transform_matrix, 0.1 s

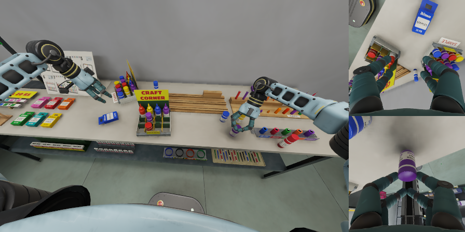R 490 -256 98, -43 23 -87, -46 -89 0, 31, tips 18 -22 130, 19 25 131, -19 7 126, -19 -7 126. L 500 411 229, 26 -22 -94, 65 76 0, 62, tips 18 39 131, 19 -39 131, -19 -39 131, -19 38 131. Base. Camera 129 12 595, 62 9 -78, 15 -99 0
right matrix: 0.778 -0.459 -0.430 0.490 -0.399 -0.889 0.226 -0.256 -0.486 -0.004 -0.874 0.098; gripper: 0.031; thumb: 0.018 -0.022 0.130; index: 0.019 0.025 0.131; middle: -0.019 0.007 0.126; ring: -0.019 -0.007 0.126
left matrix: -0.710 0.654 0.260 0.500 0.615 0.756 -0.224 0.411 -0.343 0.000 -0.939 0.229; gripper: 0.062; thumb: 0.018 0.039 0.131; index: 0.019 -0.039 0.131; middle: -0.019 -0.039 0.131; ring: -0.019 0.038 0.131
base: 0.000 0.000 0.000

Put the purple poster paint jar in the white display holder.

right matrix: 0.749 -0.527 -0.402 0.489 -0.471 -0.850 0.237 -0.232 -0.466 0.012 -0.885 0.116; gripper: 0.016; thumb: 0.018 -0.010 0.127; index: 0.019 0.004 0.124; middle: -0.019 0.005 0.125; ring: -0.019 -0.006 0.125
left matrix: -0.710 0.654 0.260 0.500 0.614 0.756 -0.225 0.411 -0.344 0.000 -0.939 0.229; gripper: 0.061; index: 0.019 -0.038 0.131
